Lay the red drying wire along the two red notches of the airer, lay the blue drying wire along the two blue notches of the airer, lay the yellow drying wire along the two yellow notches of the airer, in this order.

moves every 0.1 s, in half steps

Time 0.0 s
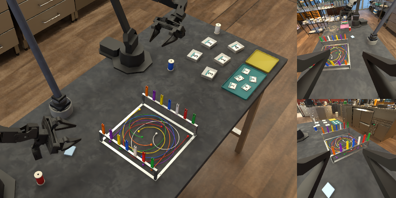C546 R446758448585541533537496407066 L517733549446545429428519567066

R503486501501500496500 L499492498497500497495
R519478494505508503500 L490502489503500491500
R544468481510520511500 L475518470511498477486
R571456466516536524500 L454534446523498461500
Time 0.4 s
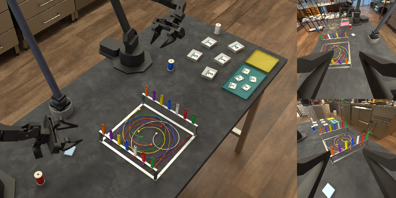C546 R448757447585543530534498406066 L517735548448548430428520567052

R589450457524548534500 L437542424532500445491
R595448456530558540500 L428550410538502437500
R595446457534564545500 L428554404538502432492
R588446462537564549500 L431554401535504429500
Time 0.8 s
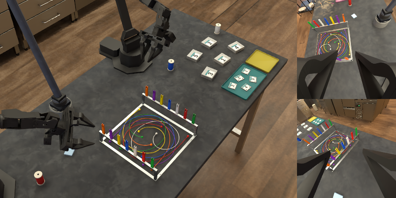C546 R461752441580559513504516401066 L506745536465575445434522572036

R580446467539564552500 L433556400535504429491
R567448473542564556500 L435558401536506431500
R556448483543562559500 L434560404536508431493
R542452492542554557500 L438564405537508433500
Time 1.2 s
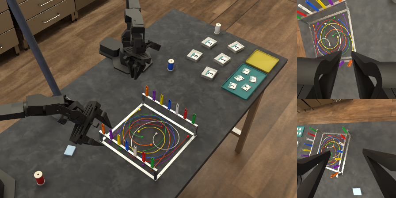C546 R473746436556583503458531415066 L494758520498595469446525580020

R531454498537546553500 L442568408536508437497
R519460500528534539500 L458582419531506447500
R511466501518522523500 L482600434523506461500
L510616448513502475500
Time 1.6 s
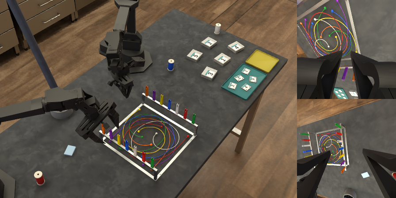C546 R475744436537593506437530429066 L487772509522596486455523586017

L535624459
L544626468498498494500
L549624475
L544608479
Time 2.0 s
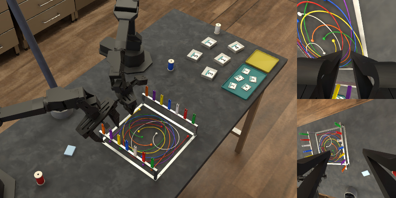C546 R475743437534594507435529430066 L493795504527595488456523587017

L532586483
L521558489
L515530493
L509510495
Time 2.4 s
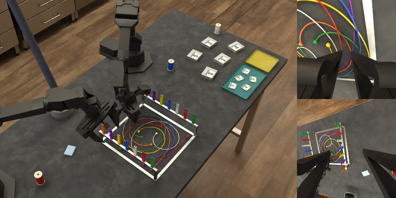C546 R475743437534594507435529430066 L496805502527595488456523587017

hold
hold
hold
L502494482494496500497
L504496467490492501500
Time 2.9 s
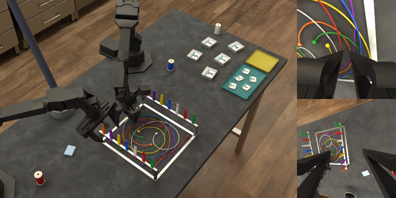C546 R475743437535594507435529430066 L496805502527595488456523587014

L506502462488492502500
L509504463488494502500
L510502473
L508500480
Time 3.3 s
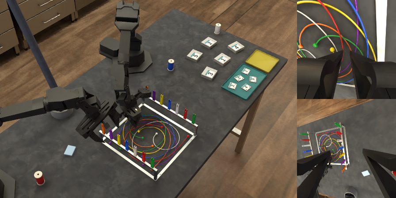C546 R475743437535594507435529430066 L497807498527595485453527584014

L506500487
hold
hold
hold
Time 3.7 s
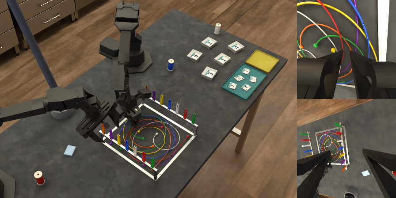C546 R475743437535594507435529430066 L497807498527595485453527584014

hold
hold
L506500494498498501486
hold
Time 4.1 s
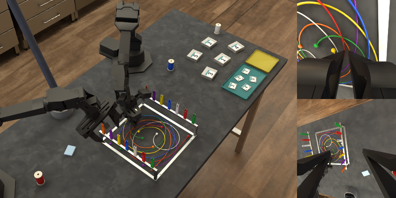C546 R476743437535594507435529430066 L497807498527595484453527584004

hold
hold
L504496494
hold
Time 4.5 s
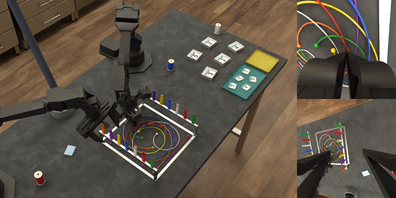C546 R476743437535594507435530430066 L497808498527595484453527584000

hold
hold
hold
hold
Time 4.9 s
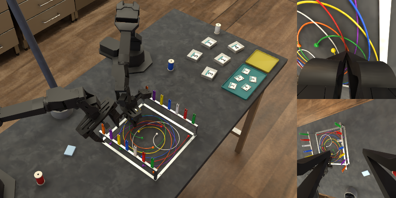C546 R476743437535594507435530430066 L497808498527595484453527584000

L499486496496500499514
L493478498494500500500
L491474499
L488476502
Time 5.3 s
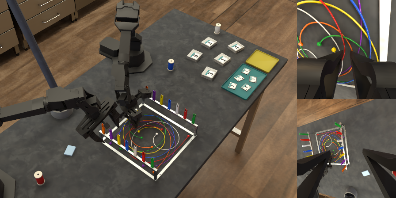C546 R476743437535594507435530430066 L497807498527595484453528584014

L487474500
L487468498496502501500
L484454497
L485440492494502502500
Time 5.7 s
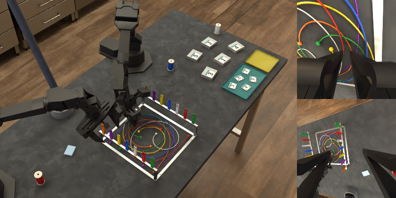C546 R476743437535594507435530430066 L496806500527595486453526584014

L491432486
L497432478490500501500
L499448477492500501500
L495466479494500500500
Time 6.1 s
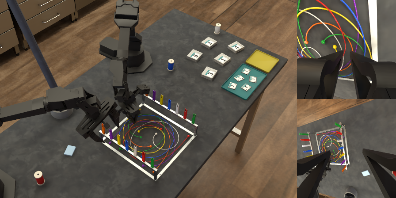C546 R476743437535594507435530430066 L495802499527595486453526584014

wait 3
L496482487
hold
hold
L490490478490496501500
L487500473488492502500
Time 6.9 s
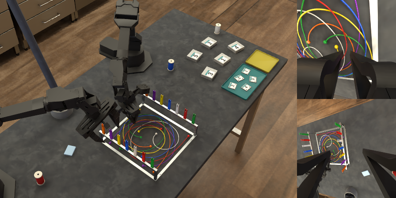C546 R476743437535594507435530430066 L495801498527595486452526584014

L488510470488490502500
L493516473490492501500
L504520480494494500500
L510520486
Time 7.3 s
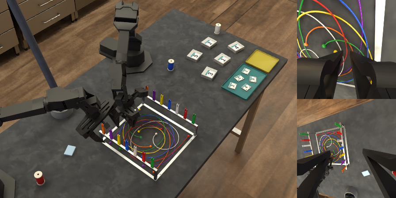C546 R476743437535594507435530430066 L494805496527595484448528581014

L511512490
L512504492496498499500
hold
hold
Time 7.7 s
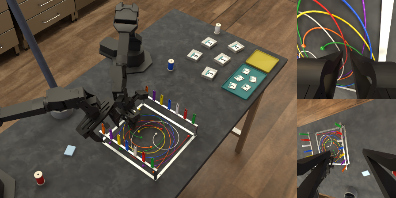C546 R476743437535594507435530430066 L494807495527595483448529580014

hold
L508500499500498500486
hold
hold
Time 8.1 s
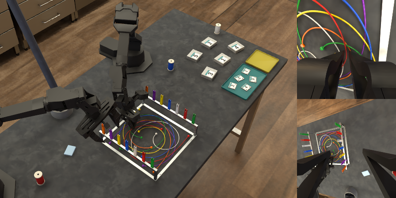C546 R476743437535594507435530430066 L494807495527595483448529580004

hold
hold
hold
hold
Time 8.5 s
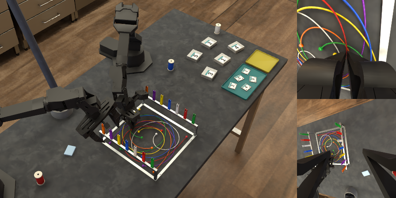C546 R476743437535594507435530430066 L494807495527595483448529580001

hold
L509454489494498500500
L509412478492500501500
L518364471490500501500
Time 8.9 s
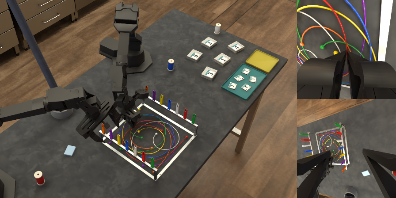C546 R476743437535593507435530430066 L495806496527595485448528580001

L525324462
L540304457486500503500
L556300452486500503500
L577314440484500503500
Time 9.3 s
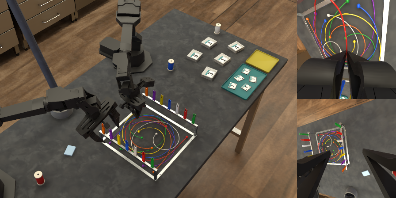C546 R476743437535593507435530430066 L499783490526595483449529581001

L594334428480500504500
L607354418474500504500
L612370412470502506500
L597354425461506505500
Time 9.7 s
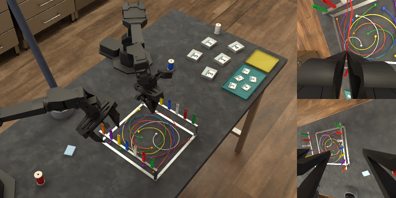C546 R476743437535593507435530430066 L517760477523593472449536578001

L573326446453514503500
L528308471451530498500
R506482500503500495500 L485302492452546489500
R515482512514496497500 L445290506453564474500
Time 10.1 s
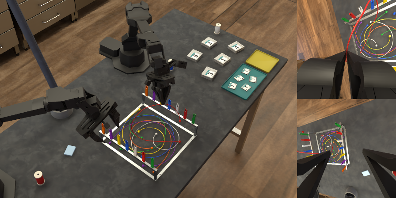C546 R476743437535594508435530430066 L522739472518585451463552577001

R529480528525492500500 L421288516454574463500
R542478545541490503500 L401302527459576453500
R554476560552488504500 L388316538461574446500
R561476568559486506500 L382318552461570441500
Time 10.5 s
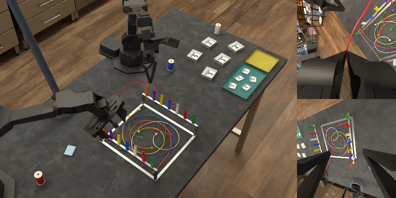C546 R482743444529591529437541434066 L508714474512571431511568572001

R565474573563486504500 L382318563460568437500
R567474573563486506500 L386314574458564432500
R564474571563488506500 L394310580455560429500
R557474563558488504500 L406322578454552433500
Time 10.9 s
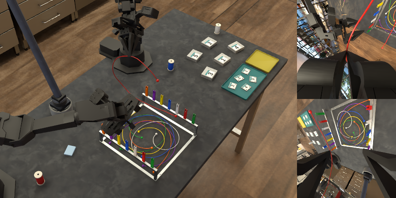C546 R491743455522580556438555444066 L492693481508557418554567551001

R548474554551490502500 L424342568460542444500
R534472537535494499500 L450380553468526462500
R520472521522496497500 L475416538478514478500
hold
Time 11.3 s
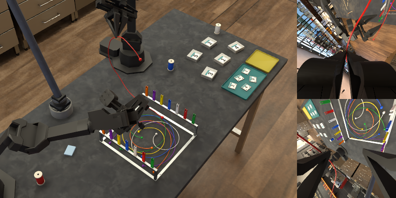C546 R497743462516567573439564454066 L481678488504543410578555529001

hold
hold
hold
hold
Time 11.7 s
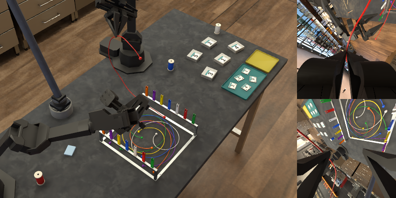C546 R497743462516566574439565455066 L482678488504543410579554529001

hold
hold
hold
hold
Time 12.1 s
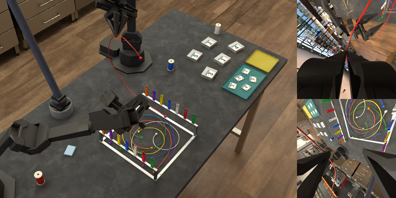C546 R497743462516566574439565455066 L482677488504543410579554529001

hold
hold
hold
hold
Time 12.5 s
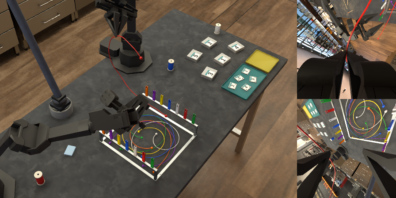C546 R497743462516566574439565455066 L482677488504543410579554529001

hold
hold
hold
L501460521
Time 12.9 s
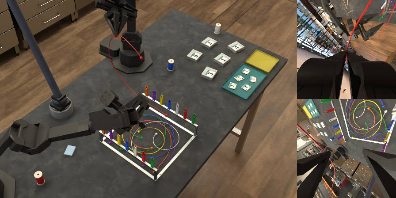C546 R497743462516566574439565455066 L482677488504543410579554529001

hold
hold
hold
hold
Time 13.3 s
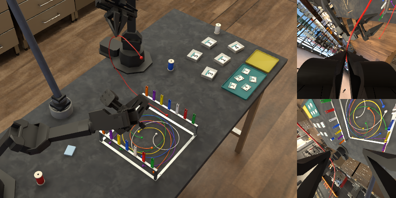C546 R497743462516566574439565455066 L482677488504543410579554529001

hold
hold
hold
hold
hold
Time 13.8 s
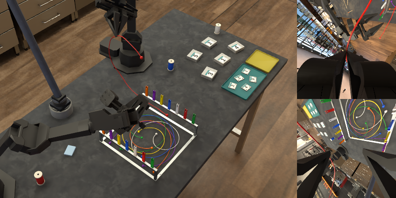C546 R497743462516566574439565455066 L482677488504543410579554529001

R504452505494508477497
R509430514488512458489
R514414523483516442500
R515404533481516437489
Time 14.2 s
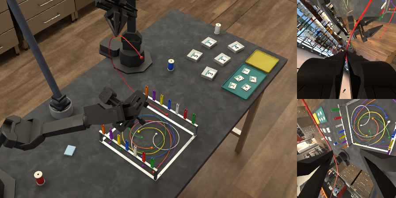C546 R501739463532567567447572454051 L482677488504543410579554529001

R518420536483514444500
R523442532487512456487
R530468532492510469500
R532484532497508478500
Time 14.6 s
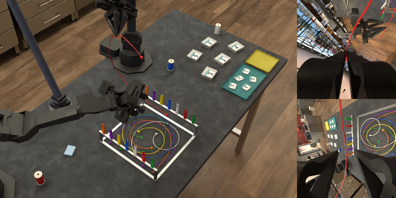C546 R505735468549564560459577451033 L482677488504543410579554529001

R524490528
R517492520501502491467
hold
hold
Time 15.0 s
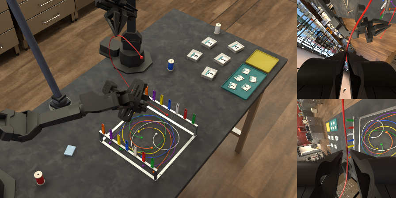C546 R508738471551563559460578451015 L482677488504543410579554529001

hold
hold
hold
hold
hold
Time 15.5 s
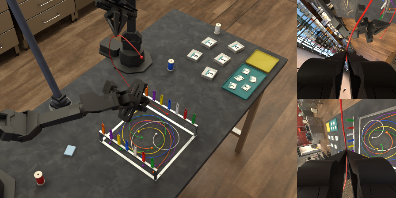C546 R508738471551563559460578451000 L482677488504543410579554529001

R495470485506512506500 L538488525498492518500
R489470466510524518500 L578514531508484537500
R484476446515538531500 L628542537520472559500
R483476432515548537500 L661558541526462571500
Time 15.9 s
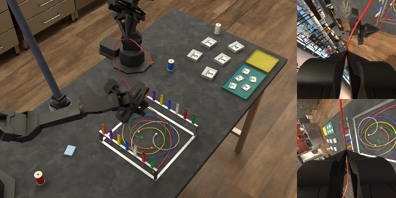C546 R507741467549568555443573461000 L493683490502550414564566540001

R481476424515554539500 L671568544530458576500
R480474427515558539500 L668572543530454576500
R478474429516558535500 L659586540532452576500
R479476431516560535500 L648608533536448575500
